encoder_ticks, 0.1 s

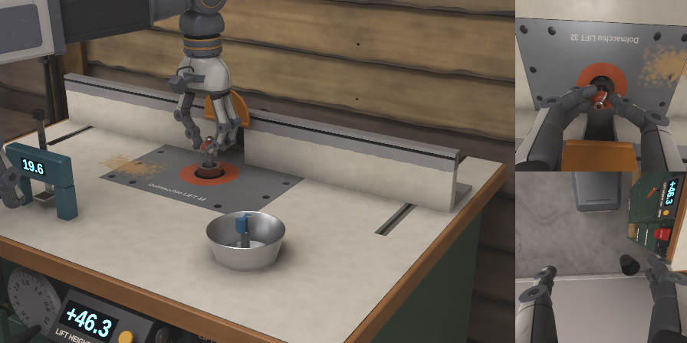R joints -24 115 100 0 -115 -66, 484 19 257, 0 0 -100, 0 100 0, 126, tips 0 -75 146, 12 74 147, -12 74 147. L joints 69 91 117 1 -92 -69, 251 666 55, 2 -2 -100, -100 1 -2, 19, tips 0 19 144, 12 -13 145, -12 -20 146. Torso joints 676. Camera 950 -250 504, -50 77 -40, 84 54 -1
1780,3351,100,2048,744,1292,126,0,-75,146,12,74,147,-12,74,147,2827,3089,117,2061,1001,1265,19,0,19,144,12,-13,145,-12,-20,146,676

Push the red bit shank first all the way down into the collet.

1779,3352,100,2047,744,1293,126,0,-75,146,12,74,147,-12,74,147,2827,3077,117,2058,1013,1266,4,0,-16,122,12,14,132,-12,15,129,676
